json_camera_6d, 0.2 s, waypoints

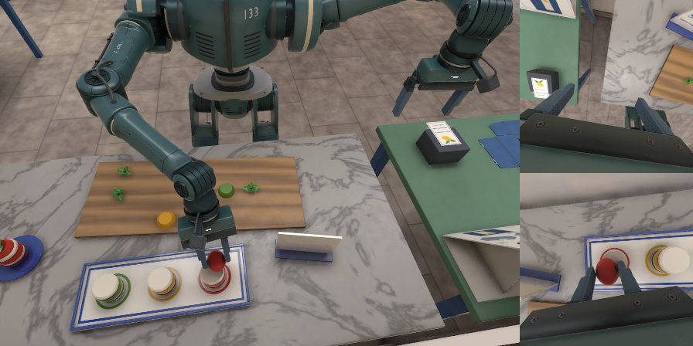R -99 192 626, 11 85 51, -95 23 -19, 40. L 378 -147 652, -3 58 82, -100 4 -6, 110. Base. Camera 1585, 3 -58 -82
{"right": {"position": [-0.099, 0.192, 0.626], "rotation": [0.279, 0.469, -0.838, -0.954, 0.231, -0.189], "gripper": 0.040}, "left": {"position": [0.378, -0.147, 0.652], "rotation": [0.064, 0.816, -0.575, -0.998, 0.036, -0.060], "gripper": 0.110}, "base": [0.000, 0.000, 0.000]}

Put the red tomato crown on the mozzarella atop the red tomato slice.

{"right": {"position": [-0.106, 0.206, 0.626], "rotation": [0.279, 0.469, -0.838, -0.954, 0.232, -0.189], "gripper": 0.039}, "left": {"position": [0.378, -0.147, 0.652], "rotation": [0.064, 0.816, -0.575, -0.998, 0.036, -0.060], "gripper": 0.110}, "base": [0.000, 0.000, 0.000]}
